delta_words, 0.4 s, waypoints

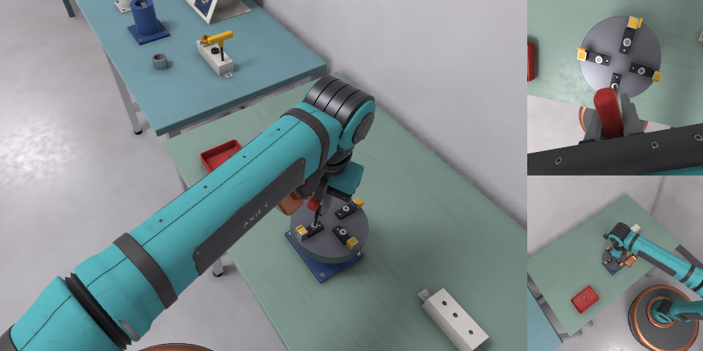R 99 580 391, 0 100 0, 86 0 -51, 17. Camera 779, 0 78 62, 100 0 0

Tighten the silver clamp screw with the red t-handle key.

R up 5 ccw 20 close 17
